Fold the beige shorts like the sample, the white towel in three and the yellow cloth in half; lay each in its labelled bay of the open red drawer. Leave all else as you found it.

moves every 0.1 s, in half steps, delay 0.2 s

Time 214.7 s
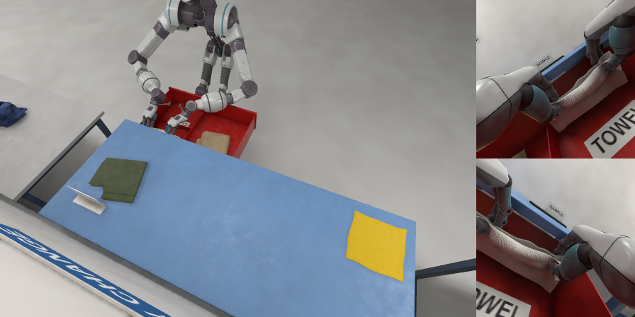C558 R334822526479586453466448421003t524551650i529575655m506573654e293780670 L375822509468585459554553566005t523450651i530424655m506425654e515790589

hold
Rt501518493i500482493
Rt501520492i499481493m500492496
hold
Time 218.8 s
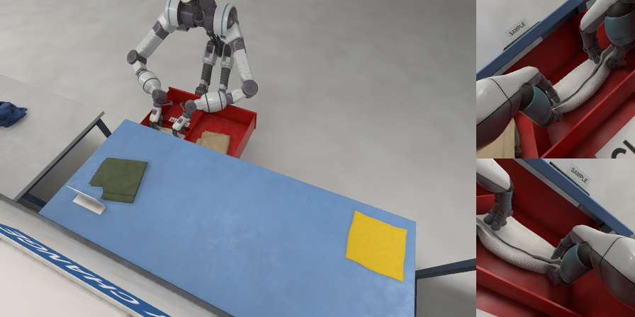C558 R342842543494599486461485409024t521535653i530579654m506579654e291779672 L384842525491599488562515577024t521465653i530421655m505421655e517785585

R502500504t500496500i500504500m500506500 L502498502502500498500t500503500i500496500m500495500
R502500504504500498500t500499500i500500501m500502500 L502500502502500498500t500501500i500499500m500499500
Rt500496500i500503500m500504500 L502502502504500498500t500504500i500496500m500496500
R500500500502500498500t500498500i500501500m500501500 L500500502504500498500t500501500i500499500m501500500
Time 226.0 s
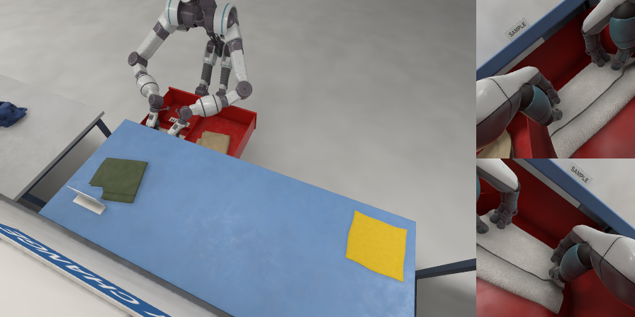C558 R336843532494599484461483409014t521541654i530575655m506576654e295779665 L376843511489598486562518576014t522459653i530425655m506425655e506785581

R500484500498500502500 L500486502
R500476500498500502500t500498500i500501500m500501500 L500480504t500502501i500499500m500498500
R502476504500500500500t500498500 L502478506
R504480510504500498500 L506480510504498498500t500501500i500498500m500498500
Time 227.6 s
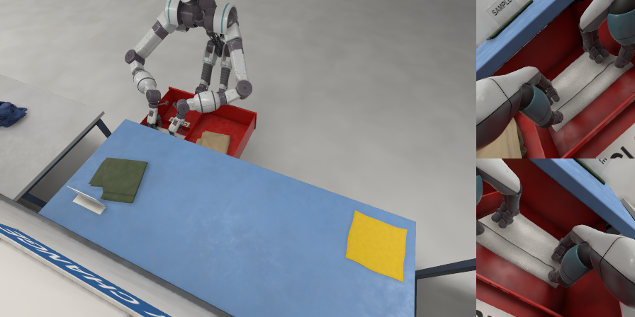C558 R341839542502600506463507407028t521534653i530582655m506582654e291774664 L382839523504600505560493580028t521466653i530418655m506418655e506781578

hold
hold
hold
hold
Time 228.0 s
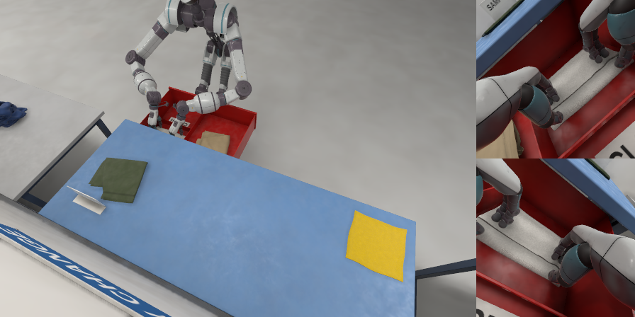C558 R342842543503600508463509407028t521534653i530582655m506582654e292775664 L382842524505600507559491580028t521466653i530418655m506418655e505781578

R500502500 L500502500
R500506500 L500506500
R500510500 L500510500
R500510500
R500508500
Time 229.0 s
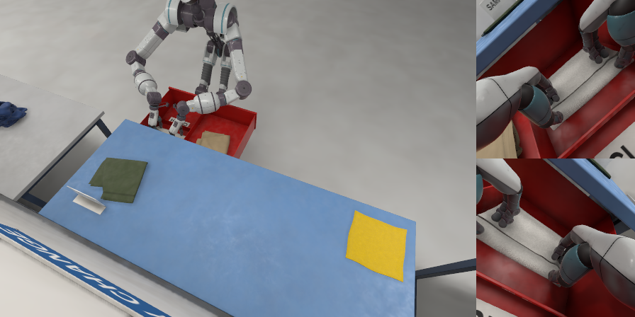C558 R342843542503600508463508407028t521534653i530582654m506582654e293776664 L382843524505600507559492580028t521466653i530418655m506418654e505782578

Ri499500500
L500504500
hold
R498504500502500500500 L500504500502500498500
R498502500510500498500m500502501 L498502498508500494500
R498502496516500494500t500501500i500499500m500500501 L496502496514500490500t500499500i500502500m500501500
R496504492520500492500t501504500m500499500 L496502494518500488500
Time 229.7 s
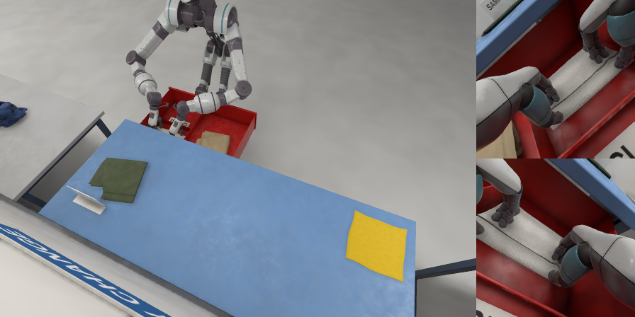C558 R342843543503600508463509407028t521534653i529582654m506582654e293776663 L382843524506600507559491580028t521466653i530418655m506418654e504781577

R496504492518500492500t501508498i501496499m500497499 L496504494516500488500t500497500m500501500
R498504494514500494500t500501500i501500500m500499500 L496504494512500492500
R498504496t500502500i500497500m500497500 L496504494t501492498i500503499m500501499
R498504496t500502500i500499500m500500501 Lt500498500i500502501m500502501
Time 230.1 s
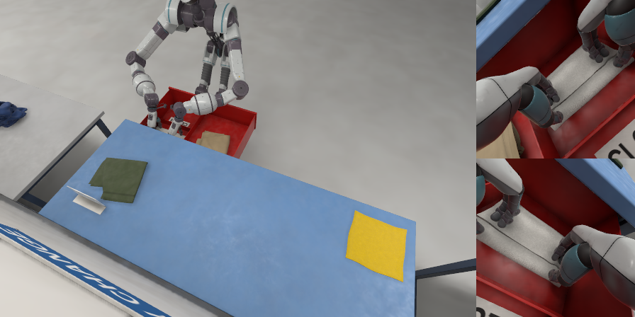C558 R341843542508598520464522409020t522539652i530579654m506579654e295774658 L381843523513598518558478578024t521464653i530420654m506420654e497779575

R498506498498500502500t500499501i500502501 L500504498498500502500t500496499i500501500m500500501
R500506500490500504500t500501501i500500501m500498501 L500504500490500506500t500491498i500505499m500502500
R500506502482500508500t500502499i500501500m500500501 L502506502484500510500t499500500i500501500m500500501
R502506504478500510500t501513496i500494498m500497499 L504506502482500514500t500501500
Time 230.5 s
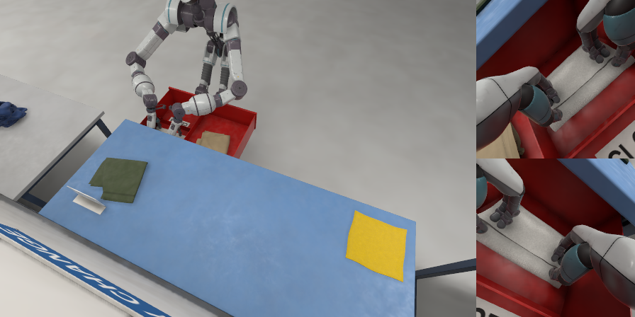C558 R341843541508598520464522409018t522539653i530577654m506577654e295774658 L381843522513598518558478578016t522460653i530424654m506423654e498779575

R502508506478500508500t502521493i500488496m500494497 L504506504482500514500t500496499i500504499m500502500
R502506504484500506500t501516496i500491498m500495499 L502504502484500512500t502486496i500509497m500504498
R500506504490500504500t501509498 L502506502490500508500t501488497i500507498m500503499
R500504502494500502500t500502500i500498500m500499500 Lt501494499i500504499
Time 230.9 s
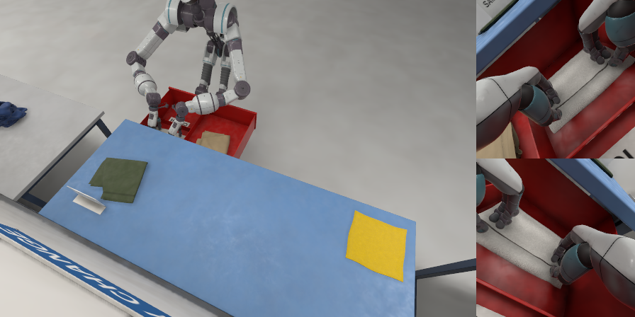C558 R341844541503600507463508407003t522549650i530572652m506573653e294777663 L381843522505600507559492580012t521458652i530426654m506425654e503782578

Rt499499500i500499500m500499500 L500502500498500502500t500500501i500501500
Rt499497501i500501501 L500502500t500503501i500500501m500500501
Rt499495502i500502501m500500501 Lt499504501i500499501
Rt499495502i500503501m500501501 Lt499504501i500498501
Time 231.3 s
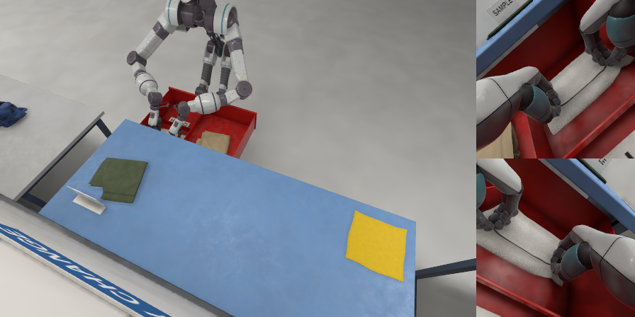C558 R341844541501600502463502407000t523553650i530569652m506571653e293778665 L381844522501600502560498580000t523449651i530431652m506427653e506784580

Rt499495502i500503501 Lt499503501
Rt499496501 Lt499503501
Ri500503501 Li500498501m500499501
Rt500498501 Lt500502501
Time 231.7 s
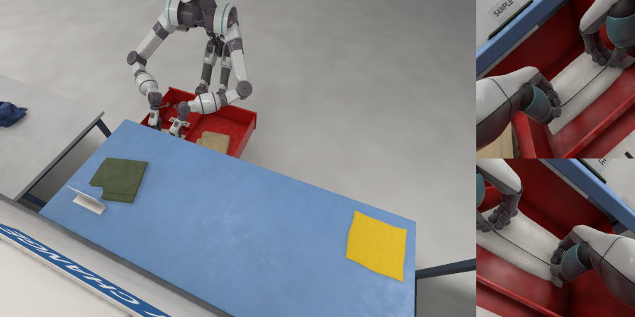C558 R341844541501600502463502407004t522547652i530571653m506572654e293778665 L381844523501600502560498580005t522454652i530430653m506427653e506784580

Li500498501
hold
R500500500492500504500t500499500i500502501 L500498500494500504500
R500494502482500508500 L502494502484500510500
R500492504478500510500t500499500i500502501m500501501 L504492504480500514500t500501500
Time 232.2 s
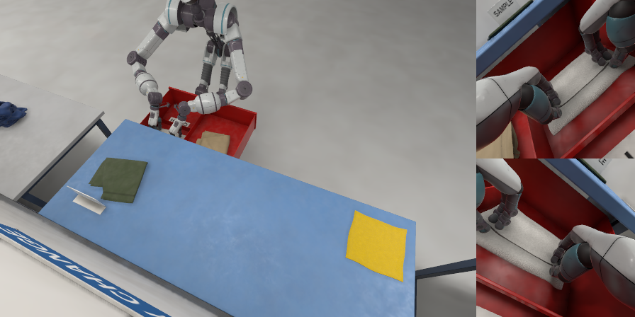C558 R341844541500600500463500407007t522544653i530572654m506572654e293778666 L381843522500600500560500580008t522456653i530429654m506427654e507784580

R502490504476500508500t500498500m500502500 L504490502480500514500i500499500
R502494502480500506500t500495500i500504500m500505500 L500492500484500512500t500505500i500495500m500496500
R500498500486500506500t500498500i500501500m500502500 L498498498488500508500t500502500i500498500m500499500
R498500496t500496500i500504500m500504500 L498498496t500504500i500496500m500496500
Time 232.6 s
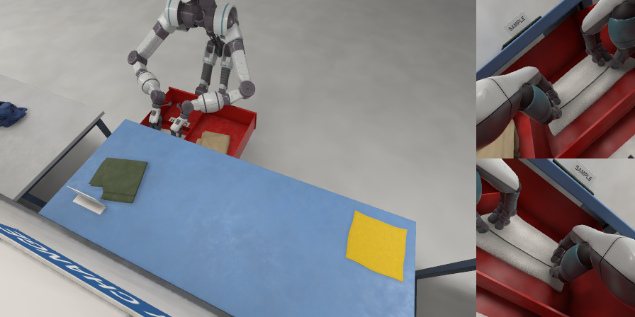C558 R341842541494599485464484408011t521542653i530574654m506574654e293781672 L381841523491599487559515579011t521457653i530427654m506426654e512788585

R498500494t500498500i500502500m500502500 L498500494498500502500t500501500i500499500m500499500
R498498492t500495500i500505500m500505500 L496500494t500505500i500495500m500496500
R498498494502500498500t500499500i500501500m500501500e498490490 L496500496502500498500t500501500i500499500m500499500
R496500494506500498500t500496500i500504500m500504500 L496498494506500496500t500504500i500496500m500496500
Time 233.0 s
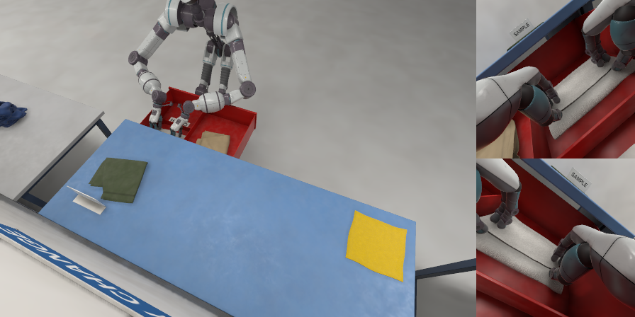C558 R341842540493598483464481409019t521538653i530578654m506578654e293781672 L380841521489598485559519579017t521461653i530423654m506423654e513788586

R494500492508500496500t500494500i500506500m500506500 L494500494508500496500t500506500i500494500m500494500
R498504494514500494500t500493500i500507500m500507500 L494504494512500492500t500508500i500492500m500492500
R498504494518500492500 L496506494516500488500e474478474
R498508494520500492500 L496506494516500486500
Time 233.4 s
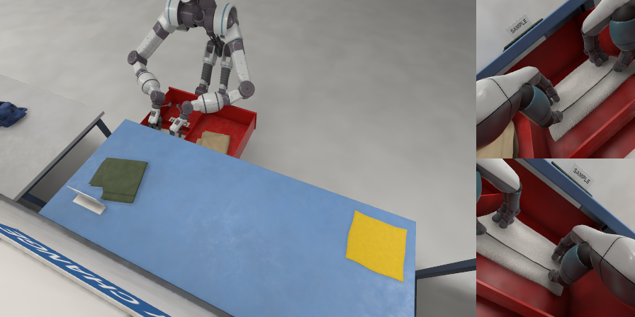C558 R340842539495599489463488408031t521532653i530584654m506584654e293779669 L380842521493599490559512580030t521467653i530417654m506416654e509787583

R498510494520500492500 L498508496516500488500
L498506498512500492500
R500502500506500498500
hold
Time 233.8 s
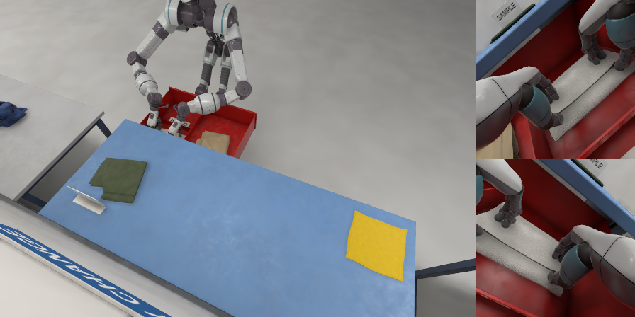C558 R340844538500600501463501407035t521530653i530586654m506586654e294777665 L379843520500600500560500580036t521470653i530414654m506414654e505783580

Rm500500501
hold
Rm500500501 L500502500
R500502500502500498500t500501500m500499500 L500504500t500499500m500501500
R500504498 Lt500498500
R498504496502500498500t501508499i500496499m500497499 L498504498t501492499i500504500m500502500
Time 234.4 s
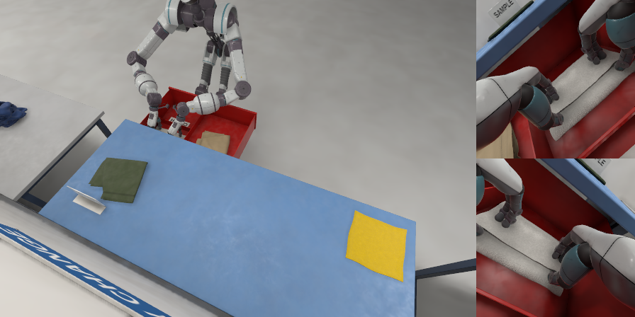C558 R340843539500600502463502407035t521530653i530586654m506586655e294777664 L379843520501600501560498580036t521470653i530414654m506414654e504783579

R498504494t502516496i500490498m500494498 L496504496t502483496i500510498m500505499
R498502494502500500500t502524493i500485496m500492497 L496504494t502475493i500516496m500508498
R500504496t502521493i500486496m500492497 L498502496502500498500t502478493i500515496m500508498
R498504496t501514496i500490497m500494499 L498502496i500511497m500507498
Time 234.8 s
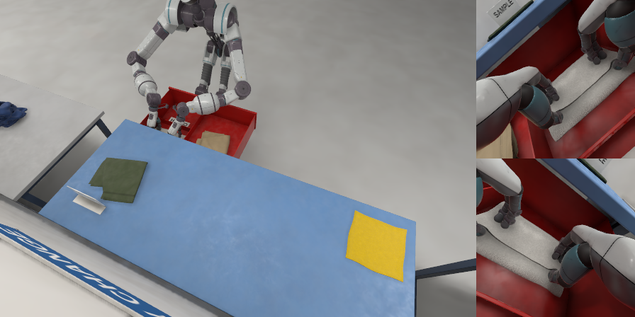C558 R340844538501600503463503407020t522541651i530580653m506581653e294777663 L379844520501600501560498580020t522459651i530420653m506417654e503783579

R498502496502500498500i500493499m500496500 L498502496t500492498i500507498m500505499
R498502494t500508498i499492498m500497500 L496504496t500492498i500508498m500504500
R498504494t501509497i499491498m500496500 L496502494502500500500t500491497i500509498m500504500
R498504494t501510497i499490497m500496500 L496504494t500490496i499511497m500504499
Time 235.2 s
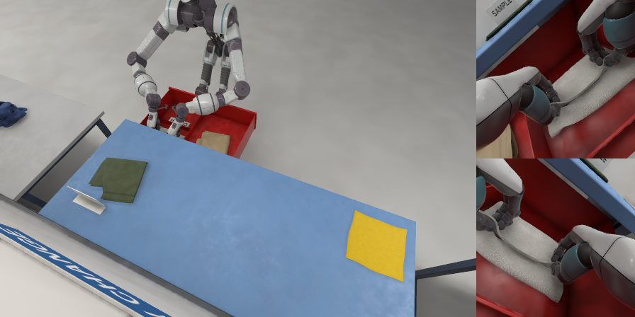C558 R339844537502600504463505407000t523553648i530573652m506574651e295777662 L378844519502600502560497580000t524446648i530427652m506425652e502783578

Rt501511497i500489497m500496500 Lt500489496m500504499
R498504496502500500500t501512496i500488497m500497500 L496504496i499511496
R496504496t501513495i500487496m500496499 L496502496500500498500t501487496i500512496m501503500
R496504494 L496504494m501503499
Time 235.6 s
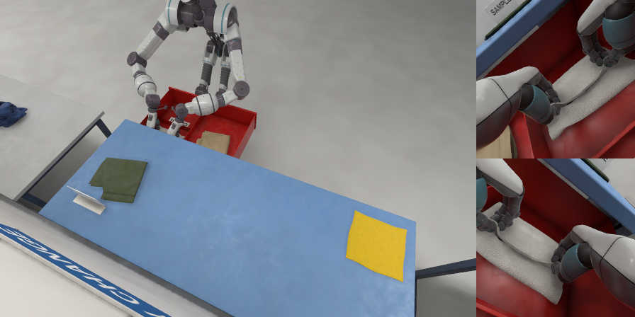C558 R339844536502600504463505407000t523553649i529572653m506570651e295777662 L378844518502600503560496580000t523447649i529428652m506428651e501783578

Rt501514494i500487495m501496499 L498504496502500498500t501487495i500513496m500504499
R498506496502500500500 L498504496t501486495
Ri500486495 Li500514495m500504499
Rm500497499 L500506498i500514495m501504499
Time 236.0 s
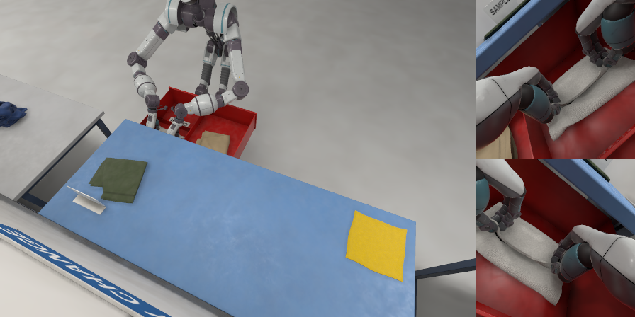C558 R339844535502600505463505407000t523553649i529571653m506568651e295777661 L377844517503600503560496580000t523446649i529428653m506429652e500782578

Rt501515494 Lt501485494i500515495m501504499
Lm500505499
R500504500m500496499
Rt501516494i499486495 Lt501484493i499515494m500505498
Lt501483493
hold
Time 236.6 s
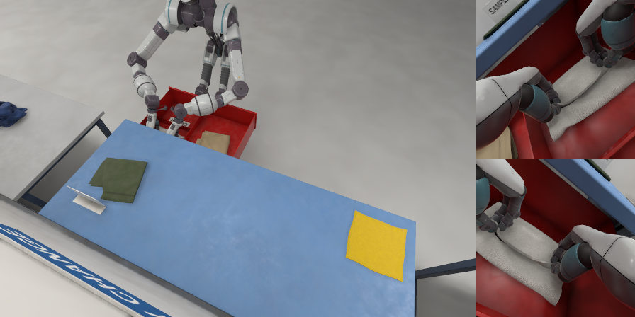C558 R339844535502600506463506407000t523553650i529571654m506567652e296777660 L377844517503600504560495580000t523446650i529429654m506431652e499782577

Rt501517493i500485494m500496498
Li500516494
Rm500495498
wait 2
R500502502 L502502500
R500498502 L502498502
R500490504496500500500 L504492502498500502500
R500484504494500502500 L504486504m500505498
R502482508494500502500 L506482508496500504500
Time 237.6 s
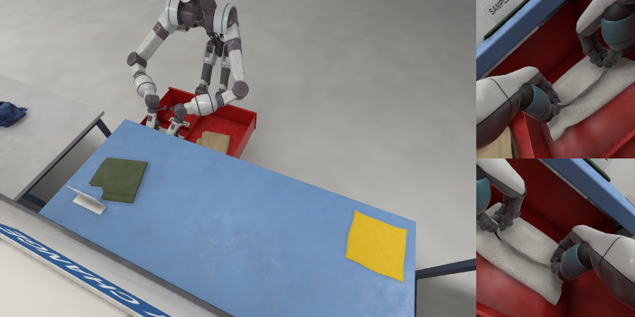C558 R339844535502600505463506407000t523553650i530570654m506567652e295777661 L377843517503600504560495580000t523446650i529429654m506431653e500782577

R506482510492500502500 L504482512494500504500
R506486514492500502500 L508486514494500506500
R508486516492500504500 L508486516494500506500
R508488518492500504500 L510488516492500506500
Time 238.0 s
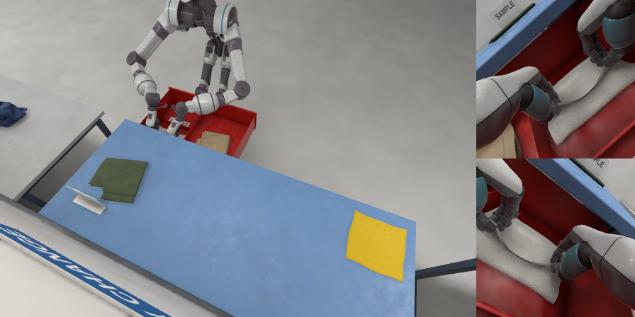C558 R339840537501600500463500407000t523553650i530570654m506567652e293777664 L378840519500600500560500580000t523446650i529429654m505432652e504783579

R510490518492500504500 L508490520492500506500
R508496520492500504500 L510496520492500504500
R508500520492500504500 L510500518492500504500
R508504520492500504500 L510504520494500506500
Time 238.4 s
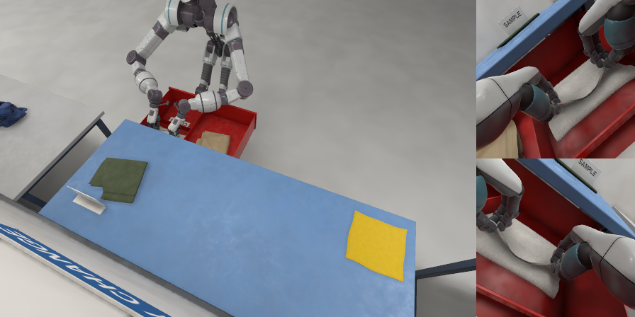C558 R341838540498600494463494407000t523553650i530570654m505567652e292778669 L380837522496600494560507580000t523446650i529429654m505432652e509784581

R510504520492500502500e494504520 L510504522494500506500
R508504518492500502500 L510504518494500504500
R506502512494500502500 L506504512496500502500e516502508
R504502506 L502500506498500502500e508498502
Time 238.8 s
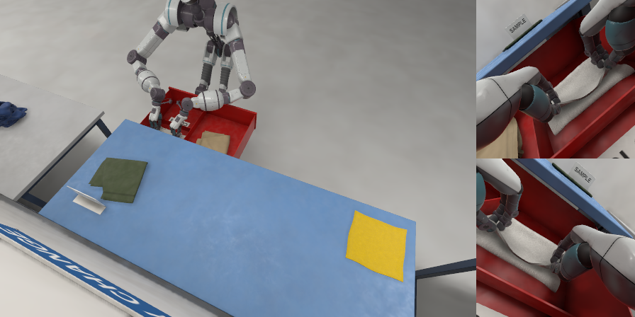C558 R343838544496599488463487408000t523554650i530570654m505567652e291779673 L382838526492599490559513580000t523446650i529429654m505432652e514787585

Le504500500
hold
hold
R500500502 L500500500
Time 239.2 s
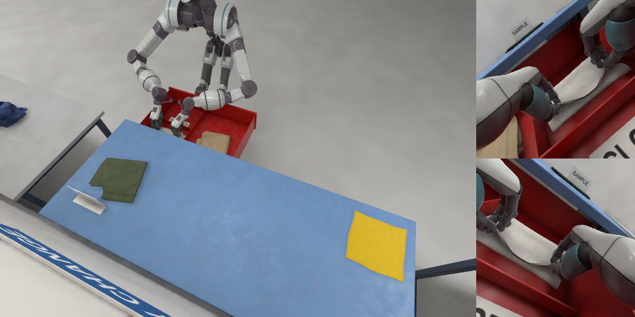C558 R343838545495599486464485408000t523554650i530570654m505567652e291780674 L382838527491599488559515579000t523446650i529429654m505432652e515787585

Rt501512496i499488496m501498499 L502502502502500498500t501487495i500513495m501503499
R502502502502500500500t499500500i499496499m500503501 Lt499500500i500505499m501498501
R502502502504500500500t499491503i500502501m500506502 L502500502502500498500t498509503i501499501m500495502
Rt499485503i500506501m500510502 Lt498515503i501495501m500491502
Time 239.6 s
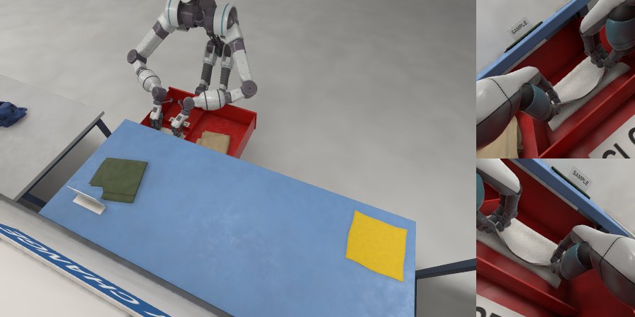C558 R343838546495599487464486408000t523553650i530571654m506568653e291780674 L383838528492599489559514579000t523447650i529428654m506432653e515787585

R500500504502500498500t499489503i500503501m500505502 L502500502502500498500t498512502i501498500m500495501
R500502504502500498500t499491501i500505500m500505500 L502502504t500509501i500495500m500495500
R500502504504500498500t500499500i500501500m500501500 L502502504502500498500t500501500i500499500m499500500
Rt500497500i500504500m500504500 L502502502504500498500t500502500i500496500m500497500
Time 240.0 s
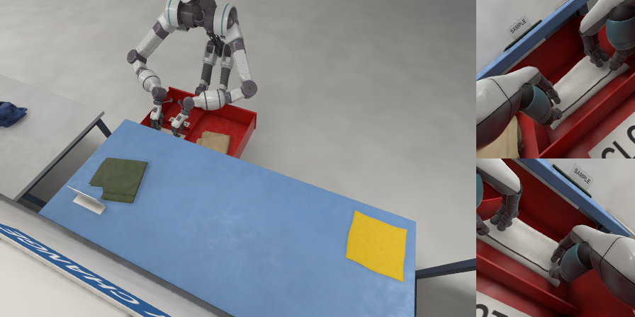C558 R343839546496599489463488408015t521540654i530575655m506576655e291779674 L383838528493599490559512580015t521460653i530425655m506424654e515786585

R502500502502500500500t500501500i500501500m500501500 Lt500501500i500499500m500499500
R502502502502500500500t500496500i500504500m500503500 L500500502502500498500t500504500i500496500m500495500
R502500502504500500500t500495500i500504500m500504500 L502500504502500498500t500505500i500495500m500495500
R500496502 L500498502
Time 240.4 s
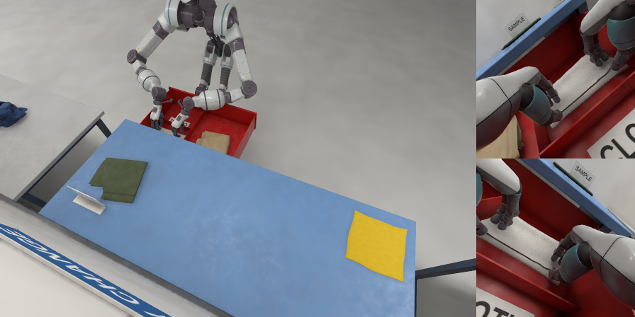C558 R344839547496599491463490407019t521538653i530578655m506578655e291779673 L384839529494600492559510580020t521462653i530422655m506422654e515786584

R500492500t500499500i500500499m500501500 L500494500t500501500i500499500m501500500
R500484500t500498500i500502500m500502500 L500486500t500502500i500498500m500499500
R500474500t500499500i500501500m500501500 L500474500m500499500
R500462500t500497500i500504500m500503500e490482496 L500462500t500503500m500497500
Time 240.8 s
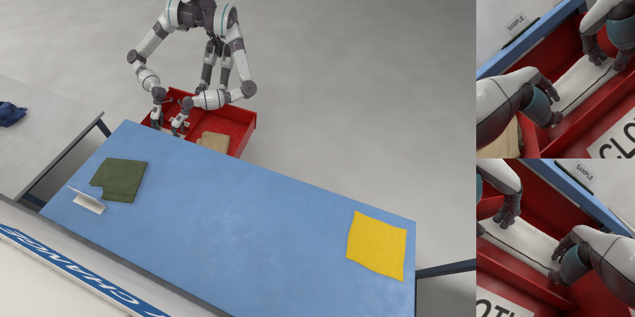C558 R344837547496600492463491407026t521534653i530581654m506582655e291779673 L384837529495600493559509580027t521466653i530418655m506419654e515786584

R498452500i500502500e488478494 L500452500i500499500m500498500
R500444500e488478494 L500444500
R500444500e488480492 L500444500
R500450498e490482492 L500448500
